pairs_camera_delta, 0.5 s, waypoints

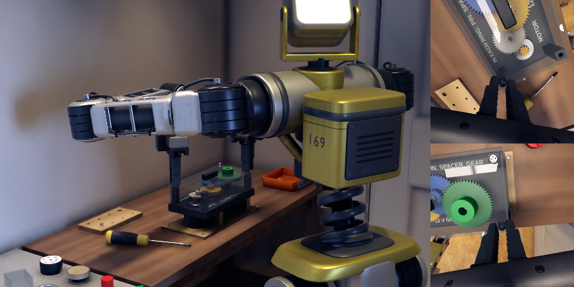R 86 60 1761, 0 97 24, 45 -21 87, 13. L -100 88 1642, 0 97 24, 27 23 -93, 13. Base. Camera 600, 0 -97 -24

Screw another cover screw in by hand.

R: rotation rx=+0.0 ry=-4.3 rz=-1.0 grip=-13 | L: position x=+0 y=+1 z=+0 rotation rx=+0.0 ry=-4.1 rz=-1.0 grip=-13 | base forward=+0 left=+0 turn_left=+0.0
